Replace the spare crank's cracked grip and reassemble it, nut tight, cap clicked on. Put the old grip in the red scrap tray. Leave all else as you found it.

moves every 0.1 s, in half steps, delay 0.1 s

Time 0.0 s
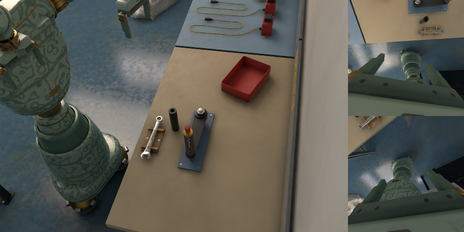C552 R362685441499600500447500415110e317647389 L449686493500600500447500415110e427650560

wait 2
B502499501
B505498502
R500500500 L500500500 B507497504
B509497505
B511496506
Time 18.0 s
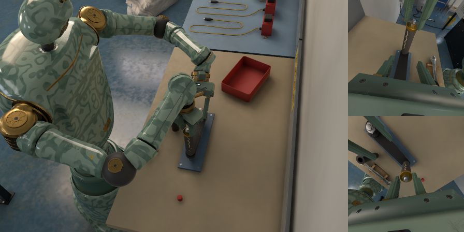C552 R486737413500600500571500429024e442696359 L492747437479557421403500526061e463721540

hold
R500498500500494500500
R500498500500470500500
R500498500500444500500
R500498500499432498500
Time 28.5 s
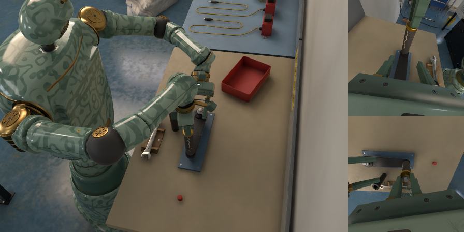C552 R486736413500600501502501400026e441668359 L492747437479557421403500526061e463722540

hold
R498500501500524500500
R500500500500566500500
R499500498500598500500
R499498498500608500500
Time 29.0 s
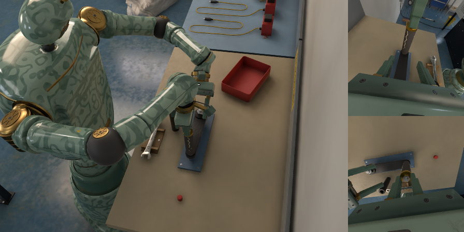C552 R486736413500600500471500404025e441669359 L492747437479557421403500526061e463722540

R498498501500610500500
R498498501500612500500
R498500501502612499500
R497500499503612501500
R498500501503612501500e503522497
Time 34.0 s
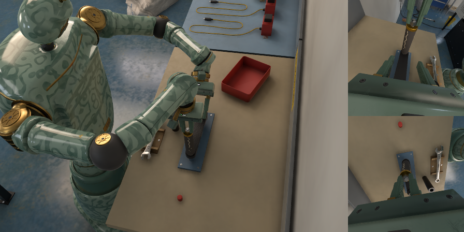C552 R486736413499600500401499511016e441673358 L492747437479557421403500526061e463721540

R500498500499388498500
R500498500499390498500e497492499
R502498499499388498500
R502498499499388498500
R502498499499388498500
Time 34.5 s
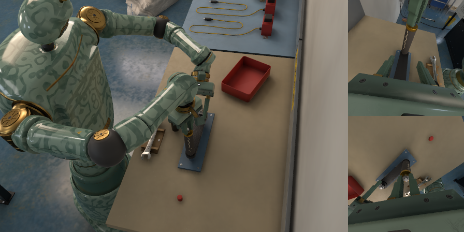C552 R486736413499600500438500422016e441670359 L492747437479557421403500526061e463721540

R502498499499392498500
R502498499499414498500
R502498499499456498500
hold
hold
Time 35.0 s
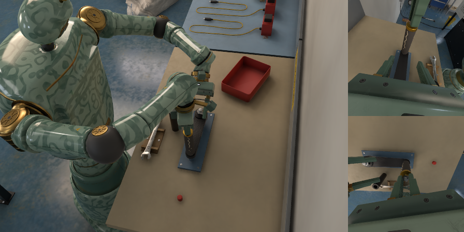C552 R486736413499600500502500400016e441667360 L492747437479557421403500526061e463721540

hold
R502498499501502497510
R502498499501502497509
hold
R498500501500500500500
R498500501500524500500
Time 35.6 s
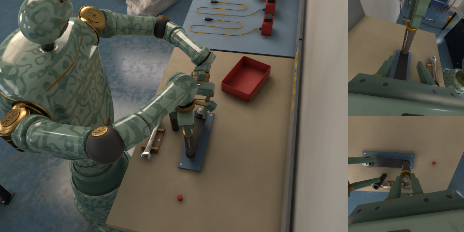C552 R486735413500600500502500400025e440667359 L492747437479557421403500526061e463721540

R498500501501566502500
R498500501501600502500
R497498499500610500500
R499498498500610500500
R500498500500612500500e503520497
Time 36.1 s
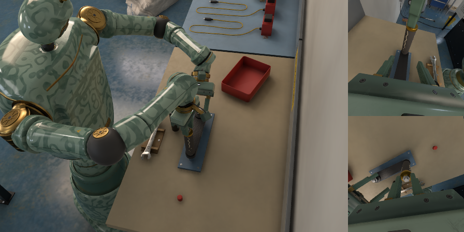C552 R486736413500600500445500417025e441669359 L492747437479557421403500526061e463721540

R500500500502610499500
R498500501502610499500
R498500501501610502500
R498500501501610502500
R498498501500610500500
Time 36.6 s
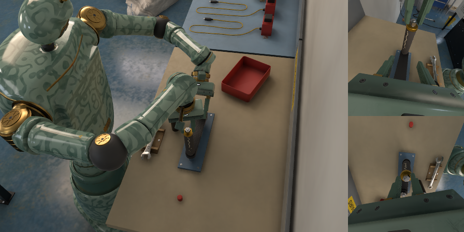C552 R486736413500600500400500503025e441673358 L492747437479557421403500526061e463721540

R497498499500610500500
R498500501500610500500
R500500500500612500500
R500498500502610499500
R497500499503610501500
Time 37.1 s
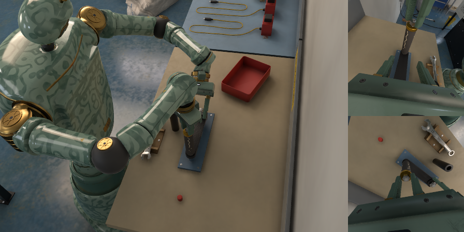C552 R486735413500600500449500586025e441676358 L492747437479557421403500526061e463721540

R498500501501610502500
R500500500500610500500e503524501
R500498500500612500500
R497500499501610502500
R498500501501612502500
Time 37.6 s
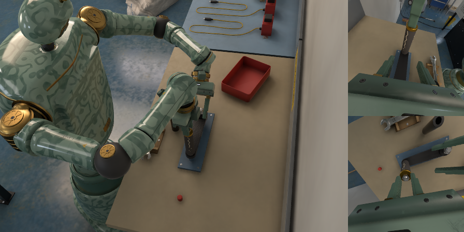C552 R486735413500600500545500589025e442682357 L492747437479557421403500526061e463721540

R498500501500610500500
R498498501500610500500
R498498501501610502500
R498500501501610502500e502530506
R500500500501608502500
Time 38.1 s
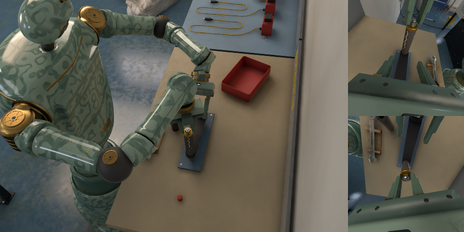C552 R486735413500600500600500509025e442687357 L492747437479557421403500526061e463721540

R500500500500586500500
R498498501500544500500
hold
hold
R500500500500498500475
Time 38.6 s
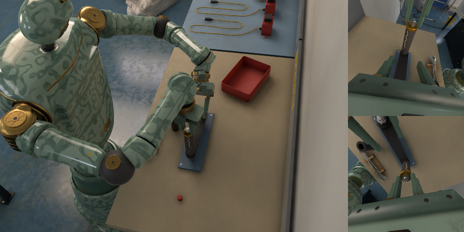C552 R486735413500600500587500451025e442692358 L492747437479557421403500526061e463721540

hold
hold
hold
R499500498500476500500
R499500498499434498500
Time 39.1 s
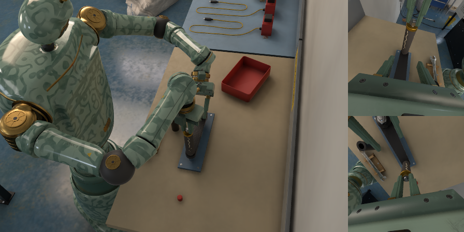C552 R486735413500600501588500453016e442692358 L492747437479557421403500526061e463721540

R500500500499402498500
R500500500497392499500
R500500500499388498500
R500498500499390498500
R499498498499390498500
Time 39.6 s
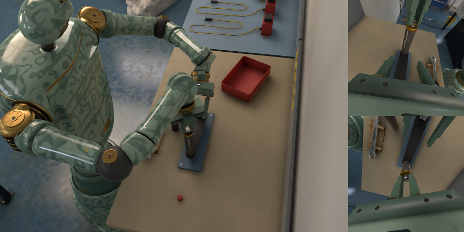C552 R486735413500600501592500540016e442686357 L492747437479557421403500526061e463721540

R500498500499390498500
R500498500499390498500
R500498500498390496500
R500498500498390496500e497486497
R500498500499388498500
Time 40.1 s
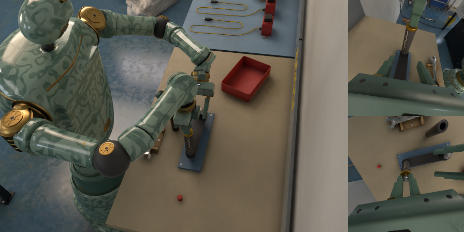C552 R486735413500600500515500599016e442680357 L492747437479557421403500526061e463721540

R500498500500390500500
R500498500499390498500
R500498500499390498500
R500498500499388498500
R500498500499390498500
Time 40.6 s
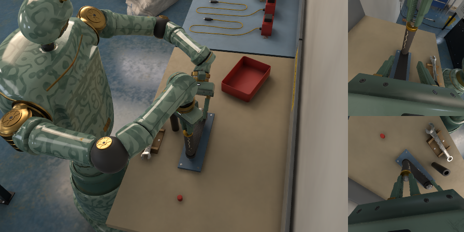C552 R486735413500600500424500565016e441675358 L492747437479557421403500526061e463721540

R500498500499390498500
R500498500499390498500
R500498500499390498500
R500498500499390498500
R500498500499390498500
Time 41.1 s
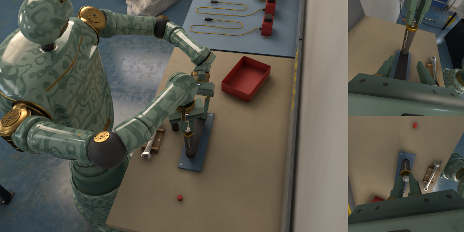C552 R486735413500600501404500471016e441671358 L492747437479557421403500526061e463721540

R500498500499390498500
R500498500499390498500
R500498500499388498500
R500498500499388498500
R500498500499414498500
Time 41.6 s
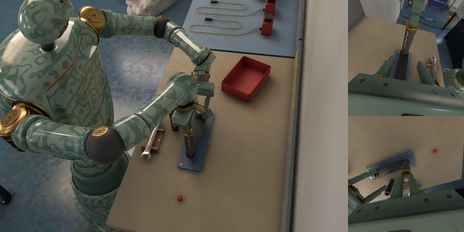C552 R486735413499600500473500404016e441668359 L492747437479557421403500526061e463721540

R500498500499458498500
hold
hold
R500500500499500498510
R500500500499500498509
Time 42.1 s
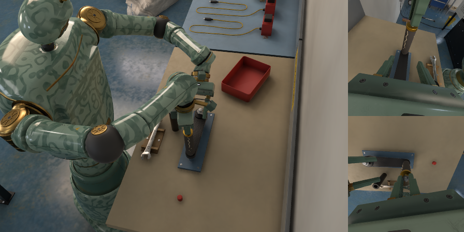C552 R486735413500600500502500400016e440666360 L492747437479557421403500526061e463721540

hold
R500498500500500500500
R500498500500506500500
R498498501500542500500e500510496
R497500499500582500500
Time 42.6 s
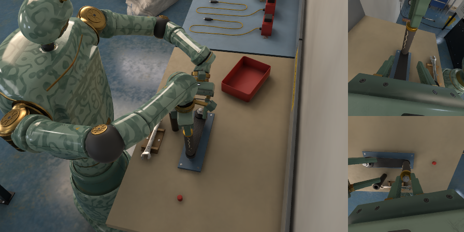C552 R486735413500600500497500400025e440666360 L492747437479557421403500526061e463721540

R497500499503602501500
R500500500503604501500
R498500501501602502500
R498498501500604500500
R498498501500606500500
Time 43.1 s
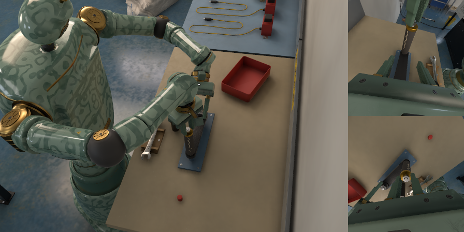C552 R486735413500600500420500441025e441670359 L492747437479557421403500526061e463721540

R498500501500606500500
R500500500500606500500
R500498500502604499500
R499498498502604499500
R498500501501606502500e500522494
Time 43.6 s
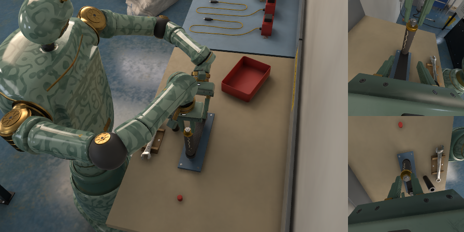C552 R486735413500600500405500531025e441672358 L492747437479557421403500526061e463721540

R498500501501606502500
R498500501500604500500
R500500500500604500500
R498500501500604500500
R500498500500604500500
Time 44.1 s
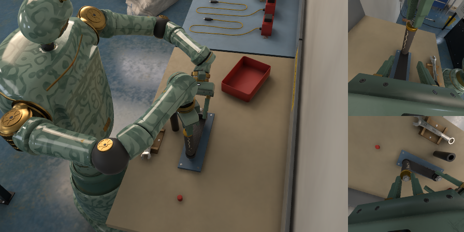C552 R486735413500600500470500596025e441677357 L492747437479557421403500526061e463721540

R497498499501606502500
R497500499503606501500
R500500500500604500500
R498500501500602500500e503524501
R498498501500596500500
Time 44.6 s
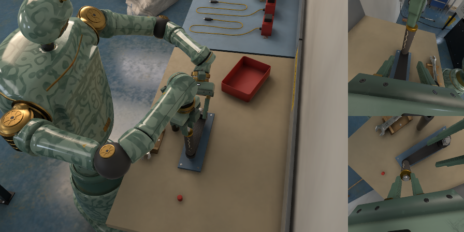C552 R486735413500600500561500580025e442681357 L492747437479557421403500526061e463721540

R498500501501564502500
R500498500500524500500
hold
R498498501500498500475
hold
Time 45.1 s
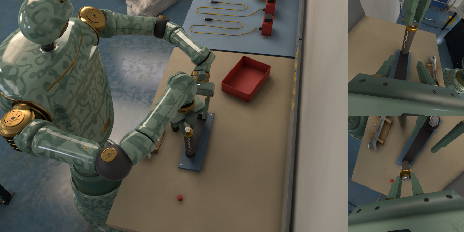C552 R486735413500600500586500551025e442684357 L492747437479557421403500526061e463721540

R500500500500500500500
hold
R500500500500492500500
R500500500500458500500
R500498500499420498500
R500498500499400498500
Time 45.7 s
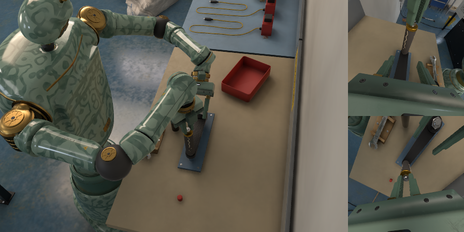C552 R486735413500600500579500562016e442683357 L492747437479557421403500526061e463721540

R500498500499396498500
R500498500499396498500
R500498500499394498500
R500496500499396498500
R500496500499396498500
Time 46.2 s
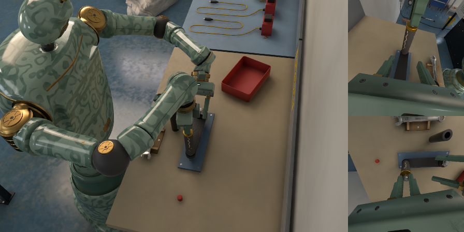C552 R486735413500600501497499600016e442678357 L492747437479557421403500526061e463721540

R499496498499396498500
R499496498499396498500e498486501
R499496498499396498500
R499494498499394498500
R499494498499396498500
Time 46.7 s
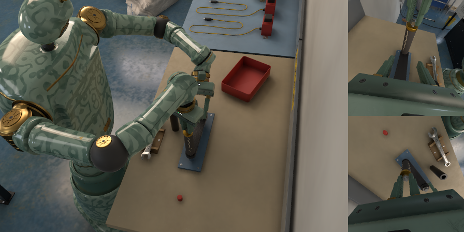C552 R486735414499600501417499556016e441674358 L492747437479557421403500526061e463721540

R499494498499398498500
R499494498499396498500
R500494500498394496500
R502494499498394496500
R502492499499394498500
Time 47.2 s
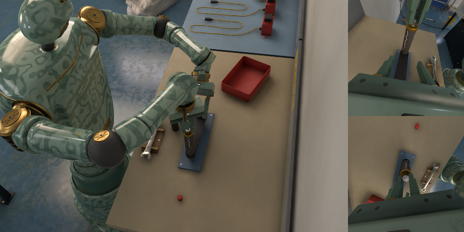C552 R486735414500600500406500465016e441670359 L492747437479557421403500526061e463721540

R501492497499398498500
R501492497499398498500
R502492499499396498500
R502492499499402498500
R500496500499438498500
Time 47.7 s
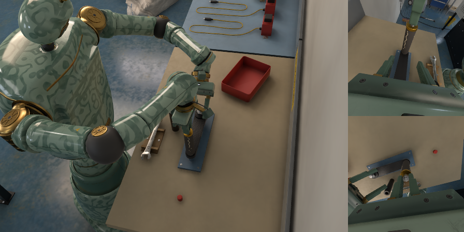C552 R486734413499600501474500403016e440667359 L492747437479557421403500526061e463721540

R500498500499476498500
hold
R500500500500500500500
hold
hold
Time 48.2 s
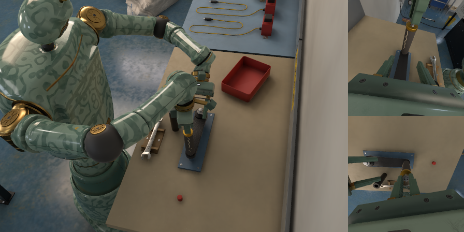C552 R486734413500600500502500400016e440666360 L492747437479557421403500526061e463721540

R489482489500504500500
R477470477500506500500
R452484453498514501500e468490442
R434506434500520500500e458504424
R427522426500522500500e451514417
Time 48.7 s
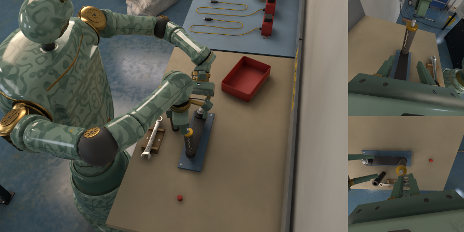C552 R481731409500600500497500400016e437664354 L492747437479557421403500526061e463721540

R425528427499522503500
R430540434499522503500
R436556438500520500500
R452576453500514500500
R467594466500510500500
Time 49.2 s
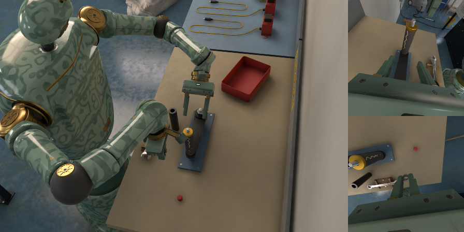C552 R463740391501600500478501403016e423669334 L492747437479557421403500526061e463721540

R482602483498506501500
R493606494
R500606500
R501604502
R501592502
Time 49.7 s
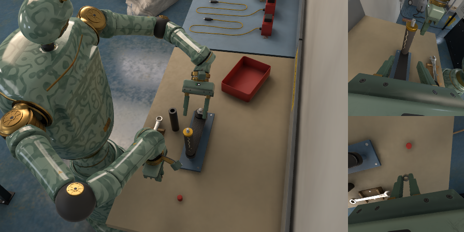C552 R458767387500600500473500404016e423684331 L492747437479557421403500526061e463721540

R500576500
R500554500
R500538500
R498520501
hold
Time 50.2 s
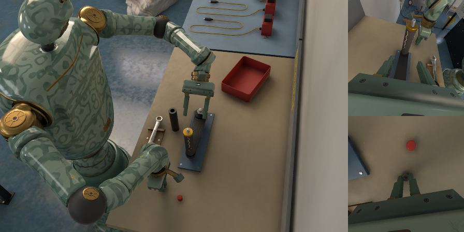C552 R458785387500600500473500404016e425695334 L492747437479557421403500526061e463721540

R498504501
hold
R498504501502500499536
hold
hold
hold
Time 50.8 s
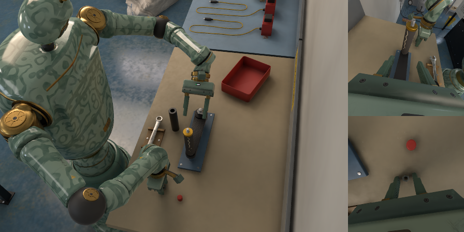C552 R458786387501600501473501404048e425695334 L492747437479557421403500526061e463721540

R500492500
R500458500500500500500
R500420500
R498394501
R497386499
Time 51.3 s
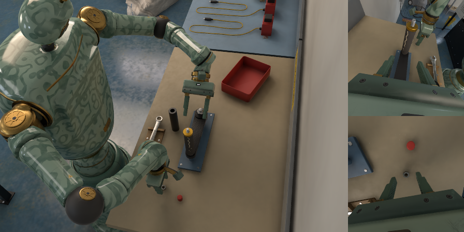C552 R458778387501600500473501404052e424690332 L492747437479557421403500526061e463721540

R498382501
R498382501
R502382504
R509382511
R528400532
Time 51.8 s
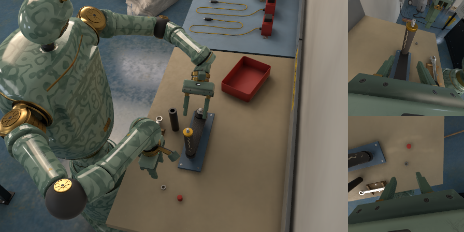C552 R459747387501600500473501404052e419673330 L492747437479557421403500526061e463721540

R550418553
R568448571
R578470580
R581486581
R577492577
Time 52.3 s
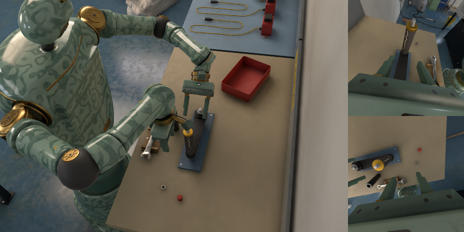C552 R473729401500600500473500404052e430663344 L492747437479557421403500526061e463721540

R556512557
R534536536
R517550515
R506550504502500499500
R500532500
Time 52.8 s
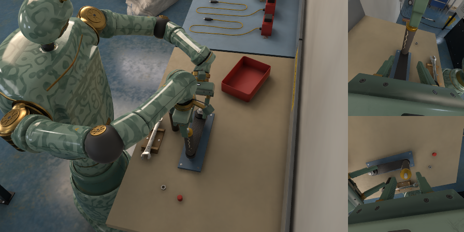C552 R486734413500600500473500404052e440667359 L492747437479557421403500526061e463721540

hold
hold
R499498498500500500460
R500500500500500500460
R500500500500500500460
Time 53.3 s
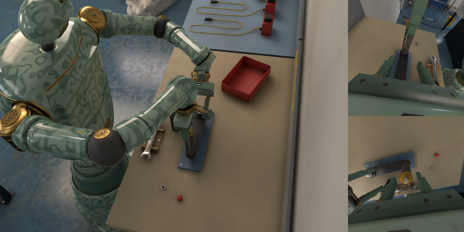C552 R486738413500600500473500404047e441670359 L492747437479557421403500526061e463721540

R498500501500500500490
R498500501500500500490
R498500501500500500490
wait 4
R498478501 L492504469
R496456495 L485508437
R486444471 L482508425
